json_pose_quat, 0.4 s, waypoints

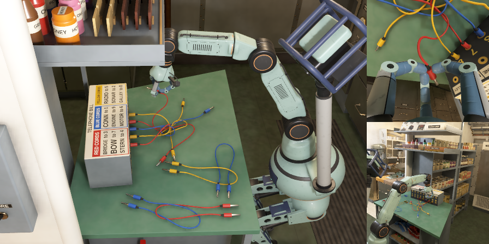R 565 -48 130, 18 -7 -98, 98 14 17, 7, tips 0 -10 131, 11 10 133, -10 -2 131. Base. Camera 521 1277 1112, -4 -76 -65, -100 3 2
{"arm": {"position": [0.565, -0.048, 0.130], "rotation": [0.091, 0.654, 0.750, 0.033], "gripper": 0.007, "thumb": [0.000, -0.010, 0.131], "index": [0.011, 0.010, 0.133], "middle": [-0.010, -0.002, 0.131]}, "base": [0.000, 0.000, 0.000]}

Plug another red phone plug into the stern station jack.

{"arm": {"position": [0.571, 0.045, 0.121], "rotation": [0.142, 0.456, 0.874, 0.091], "gripper": 0.000, "thumb": [0.000, -0.001, 0.124], "index": [-0.007, -0.004, 0.118], "middle": [0.008, -0.005, 0.118]}}
